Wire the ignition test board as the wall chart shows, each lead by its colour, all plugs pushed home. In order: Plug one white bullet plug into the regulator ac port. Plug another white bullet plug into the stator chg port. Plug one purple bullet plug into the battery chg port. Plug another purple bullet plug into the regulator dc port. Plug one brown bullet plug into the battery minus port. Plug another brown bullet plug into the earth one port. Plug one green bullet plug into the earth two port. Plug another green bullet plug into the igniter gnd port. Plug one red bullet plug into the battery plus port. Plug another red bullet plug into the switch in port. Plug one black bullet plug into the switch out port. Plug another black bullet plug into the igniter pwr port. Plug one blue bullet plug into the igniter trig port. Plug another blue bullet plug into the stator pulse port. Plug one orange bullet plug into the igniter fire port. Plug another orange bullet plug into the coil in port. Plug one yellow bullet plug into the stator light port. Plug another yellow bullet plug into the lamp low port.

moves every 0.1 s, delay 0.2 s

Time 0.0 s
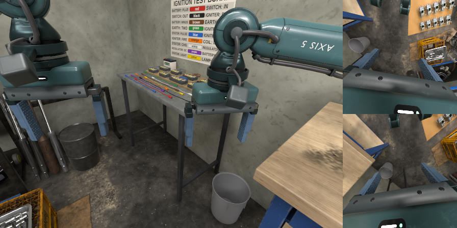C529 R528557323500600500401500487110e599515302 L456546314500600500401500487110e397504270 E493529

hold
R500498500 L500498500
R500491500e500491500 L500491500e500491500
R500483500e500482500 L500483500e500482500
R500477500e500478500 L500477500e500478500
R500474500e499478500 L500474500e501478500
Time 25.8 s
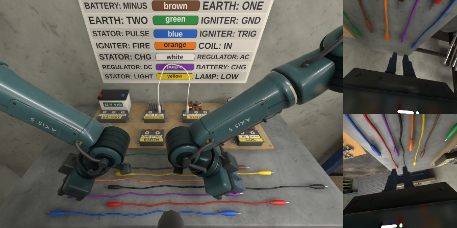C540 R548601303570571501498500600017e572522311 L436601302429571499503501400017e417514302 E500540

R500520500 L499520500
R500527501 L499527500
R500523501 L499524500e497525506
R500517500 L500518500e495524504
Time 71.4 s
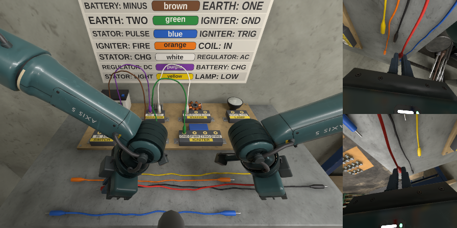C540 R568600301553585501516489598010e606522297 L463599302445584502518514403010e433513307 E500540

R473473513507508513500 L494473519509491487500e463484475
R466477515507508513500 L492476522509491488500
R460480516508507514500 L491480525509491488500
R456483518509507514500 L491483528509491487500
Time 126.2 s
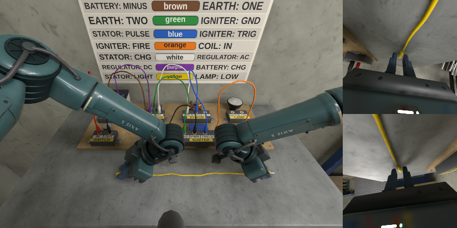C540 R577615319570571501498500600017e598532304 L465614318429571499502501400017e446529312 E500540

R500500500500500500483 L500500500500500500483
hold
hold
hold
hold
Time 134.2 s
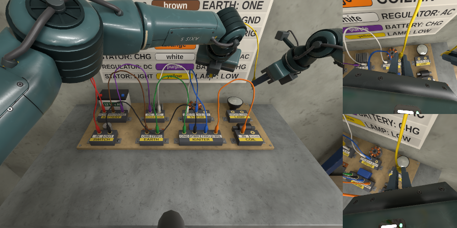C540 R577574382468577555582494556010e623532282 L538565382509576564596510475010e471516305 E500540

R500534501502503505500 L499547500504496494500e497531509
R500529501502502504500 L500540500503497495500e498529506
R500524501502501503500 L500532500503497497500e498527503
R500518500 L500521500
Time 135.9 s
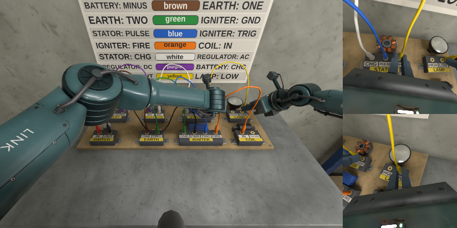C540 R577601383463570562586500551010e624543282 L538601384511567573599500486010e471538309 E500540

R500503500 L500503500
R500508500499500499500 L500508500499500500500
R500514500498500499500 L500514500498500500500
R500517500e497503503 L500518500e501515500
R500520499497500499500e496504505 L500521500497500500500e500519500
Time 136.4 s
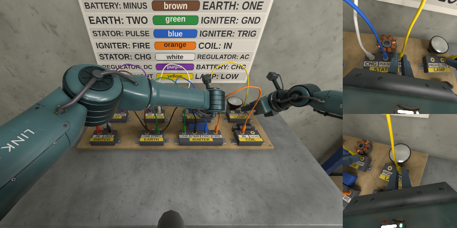C540 R577602383464570562586500551010e624543283 L538602384511567573599500486010e471539310 E500540

R500518499 L500520500e501516500
Le500509499
hold
hold
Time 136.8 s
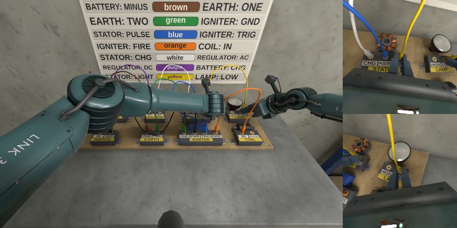C540 R578604384464569563586499551010e624544284 L538604385511567573599500486010e471543311 E500540

R500513499 L501512500
R500508499497500499500 L500508500497500501500
R500503499498500500500 L500503500498501500500
R500499500 L500499500499501500500
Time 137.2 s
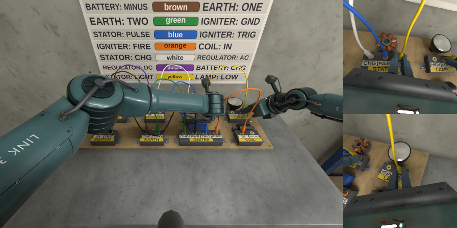C540 R577604384464569562586499551010e624544284 L538604385511567573599500486010e471543310 E500540

R500498500499500500500 L500498500
L500498500500500500500
hold
hold
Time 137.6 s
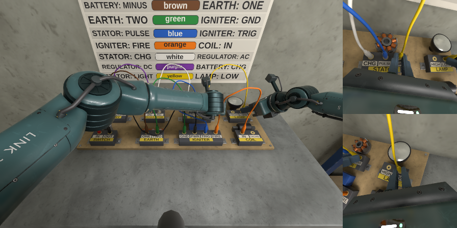C540 R577604383464570561586500551010e624543282 L538604384511568573599500485010e470542309 E500540

R500498499
R500498499500500500510 L500498500500500500510
R500498499500500500507 L500498500501500500507
hold
L500502499500500500500
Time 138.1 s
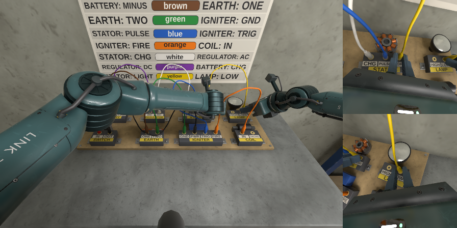C540 R577603383464570561586500551020e624543283 L538604384511568573599500485017e470542310 E500540

R500500499 L500500499
R503492494 L499492493
R507481489 L497481486
R509467485 L494468482
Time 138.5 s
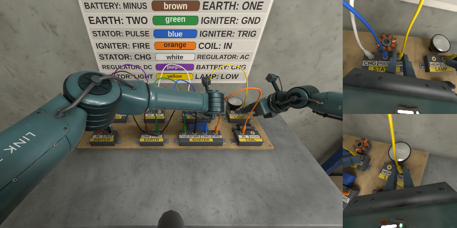C540 R577603382464570561586500551017e624543282 L538603383511568573599500485017e470542310 E500540

R508457483 L492458481
R505452487 L489452485499501501500
R502450491 L487450490
R501451493499500500500 L485451493499502500500
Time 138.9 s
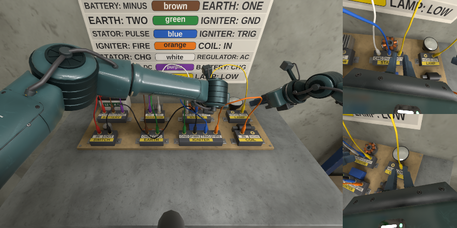C540 R581587376464570562586500551017e629538275 L535588376511567573599500485017e463531311 E500540

R501452493 L483452493499502500500
R500457490499501500500 L476457490499502501500e470471492
R500463486e502487492 L468463486498503501500
R500472483499501499500 L461472483498503500500
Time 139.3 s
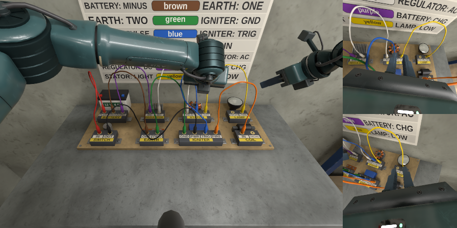C540 R581566372464571561586500550017e631533270 L528566372513569572598500482017e452518309 E500540

R500481482 L456481482498503500500
R501488481499501499500 L454488480498504501500
R501493480498501500500 L453493479498504501500
R500496479498501500500 L452498479498503501500e449498479
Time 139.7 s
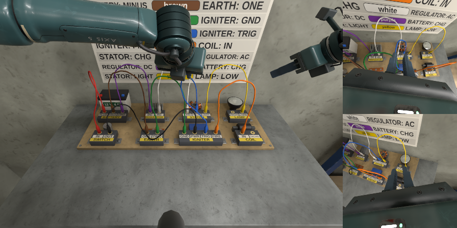C540 R582555365466572561587500549017e633529265 L511554364517570569597500477017e433509305 E500540

R500499479 L452501480498503501500e452502477
R501502479499501499500 L451503479498504501500e450507473
R501504479499501499533 L452505479498504500533e450511469
R500506479 L452507479498503500500
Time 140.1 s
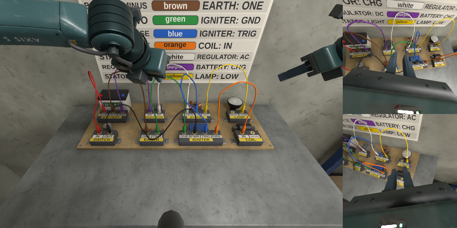C540 R582553355467573560588500548017e635531259 L490553354520572567596501471017e410508296 E500540

R500509479498501500500 L453509479498503501500
R501513480498501499500 L454513480498504501500
R501516480 L455517481498504501500
R500522481499501500500 L457522481498503501500
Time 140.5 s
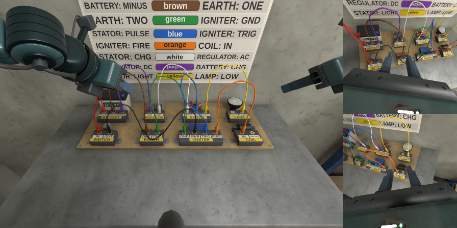C540 R582557346469575559589500546043e637534252 L468557345523573564594500466040e390515281 E500540

R500526481498501500500 L459525481498503500500
R501528482 L460528483498503500500
R501528483499500499500 L461528484498503501500
R500524486499501499500 L470523486499503501500
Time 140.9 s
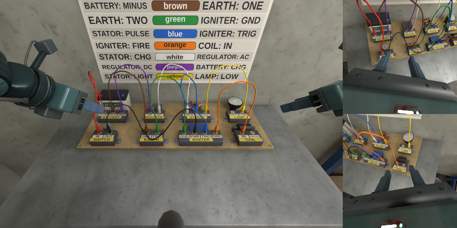C540 R583567337470576558589500545050e639538244 L449567336526575560592500461050e375528262 E500540

R500517490 L479517490
R500509495 L489509495
L496503499
hold
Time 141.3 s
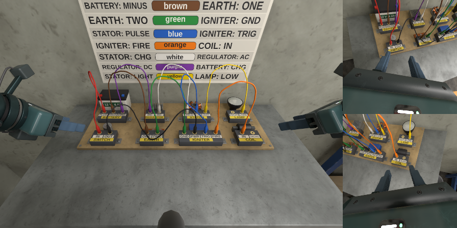C540 R583576332472576558590500544050e639541238 L437576331527576559591500458050e370538246 E500540

R500500500
hold
hold
hold
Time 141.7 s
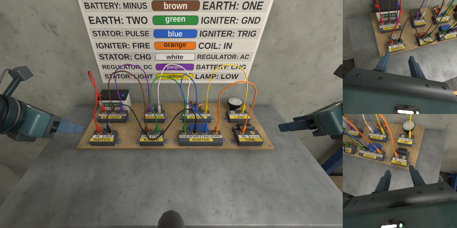C540 R583576332472577558590500544050e639541237 L437576331527576558591500458050e370538244 E500540

hold
hold
hold
hold
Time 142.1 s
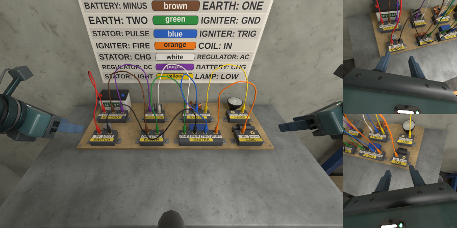C540 R583576332472577558590500544050e639541237 L437576331527576558591500458050e370538245 E500540

hold
hold
hold
hold
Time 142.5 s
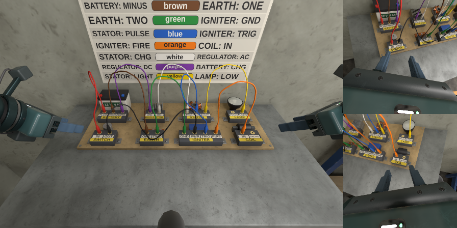C540 R583576332472577558590500544050e639541237 L437576331527576558591500458050e370538245 E500540

done
